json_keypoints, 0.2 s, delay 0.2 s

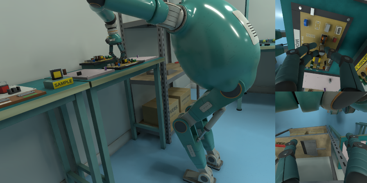R 219 -281 1036, 1 -1 -100, 0 100 -1, 126, tips 0 -75 146, 12 74 147, -12 74 147. L 435 254 850, -1 -7 -100, 98 19 -2, 15, tips 0 16 147, 12 -19 146, -12 -12 148. Base. Camera -320 1001 949, 62 -73 -29, -78 -61 -12
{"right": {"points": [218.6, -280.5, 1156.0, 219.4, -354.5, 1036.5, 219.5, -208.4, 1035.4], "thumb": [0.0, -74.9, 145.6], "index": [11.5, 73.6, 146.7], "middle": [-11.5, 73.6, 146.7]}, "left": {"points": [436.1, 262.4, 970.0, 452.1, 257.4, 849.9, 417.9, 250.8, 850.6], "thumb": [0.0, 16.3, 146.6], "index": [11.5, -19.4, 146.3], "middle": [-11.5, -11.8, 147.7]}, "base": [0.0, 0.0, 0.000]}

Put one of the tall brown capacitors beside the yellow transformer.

{"right": {"points": [219.2, -281.9, 1155.8, 220.0, -355.7, 1036.2, 220.1, -209.6, 1035.3]}, "left": {"points": [437.0, 253.8, 974.5, 445.8, 253.1, 854.4, 426.0, 249.4, 854.7], "thumb": [0.0, 9.6, 144.4], "index": [11.5, -19.5, 146.2], "middle": [-11.5, -0.8, 143.3]}, "base": [0.1, -0.1, 0.000]}
